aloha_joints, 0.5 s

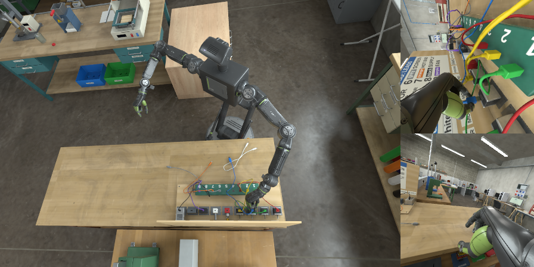R joints 34 95 -47 107 140 -11 -27, 497 -385 226, 41 45 -79, 89 0 46, 22, tips 15 21 124, 15 72 126, 6 43 74, -10 40 66, -21 39 59. L joints 47 73 -59 66 125 -23 -111, 579 582 96, 61 45 -65, -60 80 -2, 4, tips 15 -33 124, 16 -58 126, 6 -45 62, -10 -43 56, -22 -42 51. Torso joints 469. Base. Camera 772 593 1492, -27 -37 -89, -60 78 -15
[0.815, 1.269, -1.024, 1.146, 2.187, -0.401, -1.930, 0.04, 0.015, -0.033, 0.124, 0.016, -0.058, 0.126, 0.006, -0.045, 0.062, -0.010, -0.043, 0.056, -0.022, -0.042, 0.051, 0.596, 1.657, -0.825, 1.872, 2.440, -0.188, -0.471, 0.23, 0.015, 0.021, 0.124, 0.015, 0.072, 0.126, 0.006, 0.043, 0.074, -0.010, 0.040, 0.066, -0.021, 0.039, 0.059, 0.469, 0.000, 0.000, 0.000]

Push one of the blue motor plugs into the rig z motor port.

[0.771, 1.249, -0.985, 1.120, 2.238, -0.396, -1.974, 0.00, 0.016, -0.048, 0.120, 0.018, -0.043, 0.121, 0.006, -0.045, 0.062, -0.010, -0.043, 0.056, -0.022, -0.042, 0.051, 0.595, 1.656, -0.824, 1.872, 2.439, -0.188, -0.470, 0.23, 0.015, 0.020, 0.124, 0.015, 0.073, 0.125, 0.006, 0.043, 0.074, -0.010, 0.040, 0.066, -0.021, 0.039, 0.059, 0.469, 0.000, 0.000, 0.000]
